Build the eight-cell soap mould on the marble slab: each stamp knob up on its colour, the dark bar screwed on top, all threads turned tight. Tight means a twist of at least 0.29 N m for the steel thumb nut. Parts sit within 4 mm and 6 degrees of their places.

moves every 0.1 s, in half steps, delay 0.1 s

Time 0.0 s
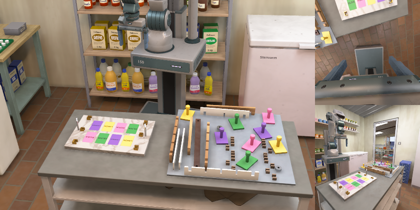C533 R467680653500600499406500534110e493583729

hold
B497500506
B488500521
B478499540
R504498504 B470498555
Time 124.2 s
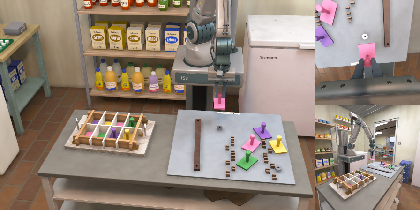C533 R557719603501600499401501516018e561590657

R368500491e462506479
R368500491
R368498489500502500500
R368500489
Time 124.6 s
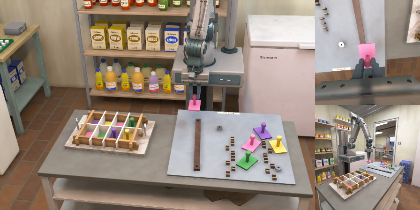C533 R530719601500600500401500517018e552591653

R368500491
R368500491500502502500
R366500491
R366500491
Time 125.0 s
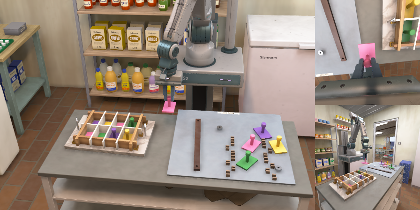C533 R502719598500600500402500518018e540595646

R368502491500502500500
R368504489
R368512489e433544461
R372518490
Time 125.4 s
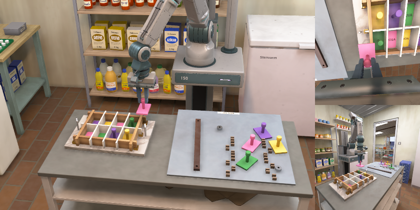C533 R474719596500600500402500519018e526601639

R392526492
R414532494
R446534495
R470532499
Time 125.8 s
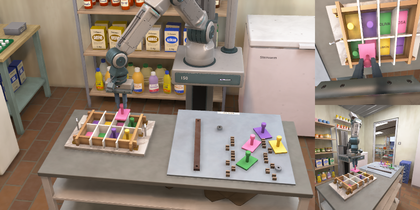C533 R453725595500600500402500519018e513611633

R490520498
R498508500
hold
hold
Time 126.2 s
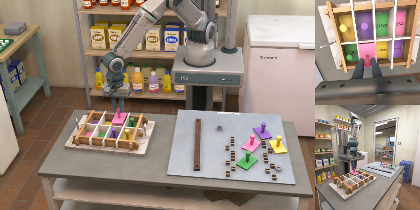C533 R451729595500600500402500519018e509615631

hold
R500502500
R500504498
R500506498
R500506500
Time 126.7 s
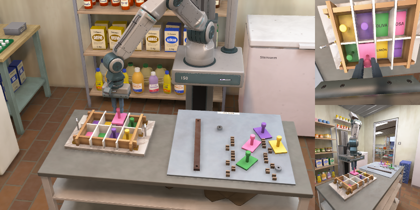C533 R451730594500600500402500519018e509615631

R500508502
R500510502
R500512500
R500510500
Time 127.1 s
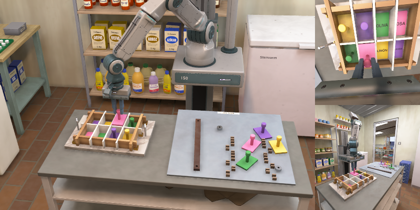C533 R451731595500600500402500519018e508616630

R500510500
R500510500
R500512500
R500510500
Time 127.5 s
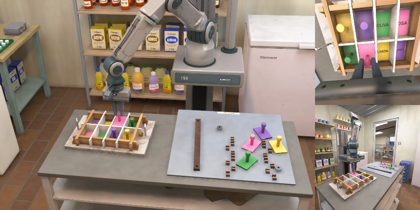C533 R451734595500600500402500519018e507617630

R502510500
R502510500
R500512500
R500512500
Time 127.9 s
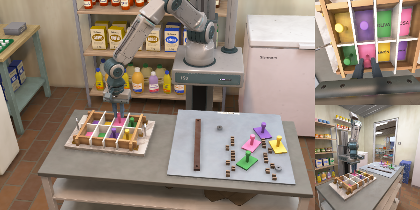C533 R451736595500600500402500519018e507618629

R500510500
R500510500
R500510500
R500512500
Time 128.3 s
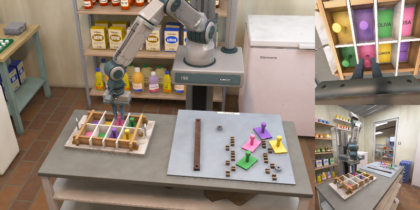C533 R451739595500600500402500519018e506620628

R500510500
R500510500
R500506500
hold
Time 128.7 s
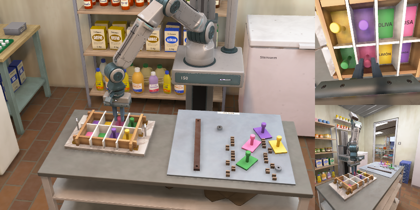C533 R451740594500600500402500519018e505621628

hold
R500504500500500500512
hold
hold
hold
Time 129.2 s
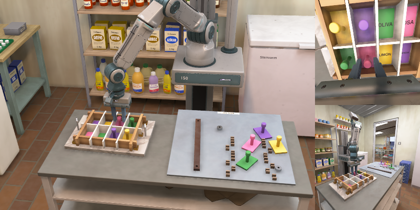C533 R451741594500600500402500519030e505621627

hold
hold
R500478500
R504458498
R520448492500502500500
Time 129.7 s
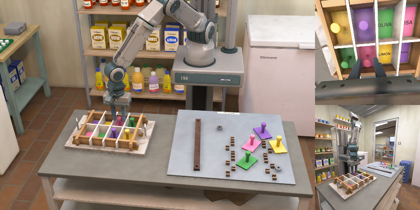C533 R451738594500600500402500519030e505620628

R540450481
R567456469500504500500
R591464458500508500500
R609478448500512500500e580478486
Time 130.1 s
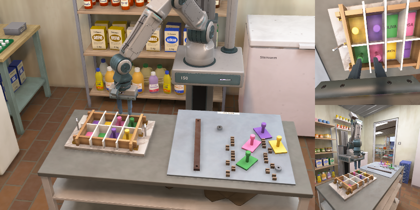C533 R461729590500600499402500522030e513614630

R617486444502514500500
R623494442502514500500
R623498442500516500506
R623500442500518500500
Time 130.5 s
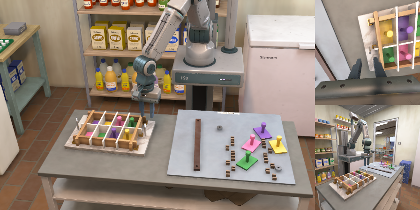C533 R486726578499600500405499531030e530610627

R623500442500520500500
R623500442500520500500
R623500442498522498500
R623500442500522498500e574518487
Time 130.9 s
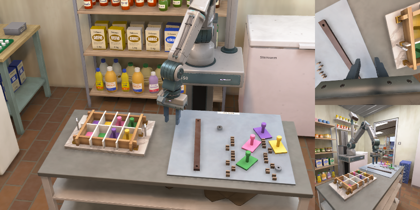C533 R511726566499600500410499544036e545611624

R623500442500520500500e576524487
R623500442500520500500e574526487
R623500442498520500500e568530487
R621500442498518500500e564534487
